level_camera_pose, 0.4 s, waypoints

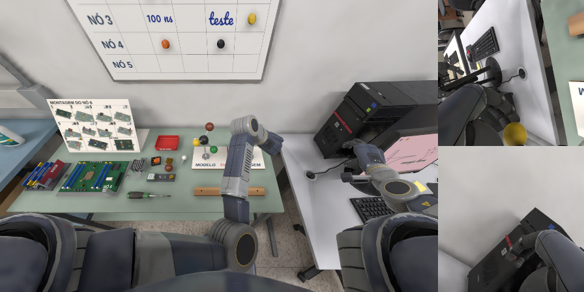R 514 489 327, 23 83 51, 14 -54 83, 53, tips 15 13 124, 24 81 125, 6 81 125, -10 41 66, -21 39 59. L 208 496 390, 25 65 72, -77 -31 55, 27, tips 15 -25 124, 24 -67 125, 7 -67 125, -10 -43 55, -22 -42 51. Base. Head 0 53. Camera 1512, 0 80 61, 100 0 0
R628622332523583551514446583053t500500500i500500500m500500500r500500500l500500500 L552624348525565572423469555027t500500500i500500500m500500500r500500500l500500500 B500500500 E500500

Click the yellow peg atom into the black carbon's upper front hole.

Rr500500499 L551625349526564572424468556013t501485496i499507498m500508497l501500500
